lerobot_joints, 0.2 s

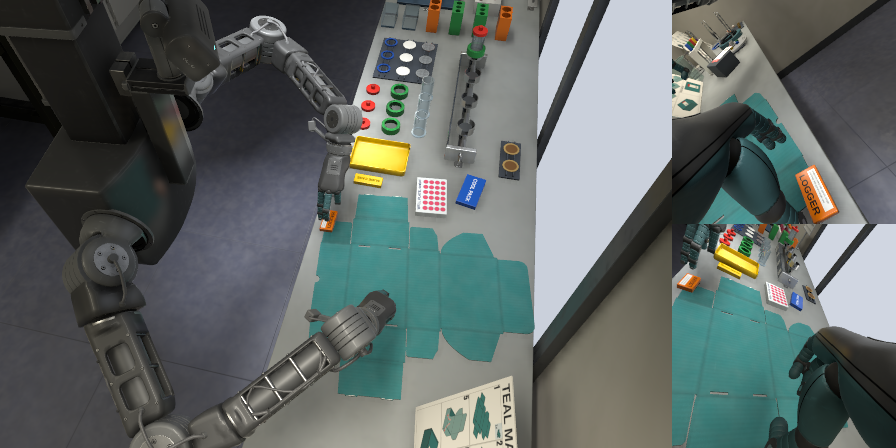R joints 47 54 -46 108 85 -67 -22, 517 -179 155, 0 5 -100, 45 89 5, 30, tips 16 16 107, 16 78 108, 6 44 74, -10 40 66. L joints 52 70 -66 123 102 -62 -53, 373 188 96, -1 1 -100, 10 99 0, 96, tips 15 9 124, 24 -102 125, 6 -104 125, -10 -41 66. Torso joints 306. Base. Camera 530 -656 1178, -10 58 -81, 99 13 -2
{"right_j1.pos": 47.4, "right_j2.pos": 54.1, "right_j3.pos": -46.2, "right_j4.pos": 107.9, "right_j5.pos": 84.9, "right_j6.pos": -66.6, "right_j7.pos": -22.2, "right_grip.pos": 31, "right_thumb_x.pos": 15.7, "right_thumb_y.pos": 15.9, "right_thumb_z.pos": 106.9, "right_index_x.pos": 16.1, "right_index_y.pos": 78.2, "right_index_z.pos": 107.9, "right_middle_x.pos": 6.1, "right_middle_y.pos": 43.7, "right_middle_z.pos": 74.1, "right_ring_x.pos": -10.1, "right_ring_y.pos": 40.3, "right_ring_z.pos": 66.3, "left_j1.pos": 51.7, "left_j2.pos": 69.6, "left_j3.pos": -66.1, "left_j4.pos": 122.7, "left_j5.pos": 101.7, "left_j6.pos": -62.1, "left_j7.pos": -52.9, "left_grip.pos": 100, "left_thumb_x.pos": 14.8, "left_thumb_y.pos": 8.5, "left_thumb_z.pos": 124.0, "left_index_x.pos": 23.7, "left_index_y.pos": -102.5, "left_index_z.pos": 125.3, "left_middle_x.pos": 5.9, "left_middle_y.pos": -103.7, "left_middle_z.pos": 125.3, "left_ring_x.pos": -9.7, "left_ring_y.pos": -40.7, "left_ring_z.pos": 65.9, "t1.pos": 305.9, "forward.pos": 0.0, "left.pos": 0.0, "turn_left.pos": 0.0}

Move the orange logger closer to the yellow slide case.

{"right_j1.pos": 50.0, "right_j2.pos": 44.3, "right_j3.pos": -47.3, "right_j4.pos": 90.5, "right_j5.pos": 92.1, "right_j6.pos": -70.4, "right_j7.pos": -44.9, "right_grip.pos": 31, "right_thumb_x.pos": 15.7, "right_thumb_y.pos": 15.8, "right_thumb_z.pos": 107.7, "right_index_x.pos": 16.1, "right_index_y.pos": 78.3, "right_index_z.pos": 107.8, "right_middle_x.pos": 6.1, "right_middle_y.pos": 43.7, "right_middle_z.pos": 73.6, "right_ring_x.pos": -10.0, "right_ring_y.pos": 40.3, "right_ring_z.pos": 66.4, "left_j1.pos": 51.5, "left_j2.pos": 69.7, "left_j3.pos": -66.1, "left_j4.pos": 122.9, "left_j5.pos": 101.5, "left_j6.pos": -61.9, "left_j7.pos": -52.9, "left_grip.pos": 100, "left_thumb_x.pos": 14.6, "left_thumb_y.pos": 9.0, "left_thumb_z.pos": 123.8, "left_index_x.pos": 23.7, "left_index_y.pos": -101.9, "left_index_z.pos": 125.4, "left_middle_x.pos": 5.9, "left_middle_y.pos": -102.8, "left_middle_z.pos": 125.3, "left_ring_x.pos": -9.7, "left_ring_y.pos": -40.7, "left_ring_z.pos": 66.0, "t1.pos": 306.0, "forward.pos": 0.0, "left.pos": 0.0, "turn_left.pos": 0.0}
